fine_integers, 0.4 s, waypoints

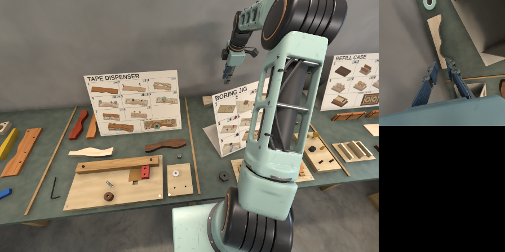R 670 -140 200, 24 -1 -97, -97 4 -24, 26. Base. Camera -5 126 680, 62 -7 -78, -11 -99 0
67020,-14043,19961,-20556,21355,-2530,2591,0,0,0

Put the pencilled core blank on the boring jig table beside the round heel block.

72949,-14129,6455,-20644,21452,-2428,2591,0,14,0
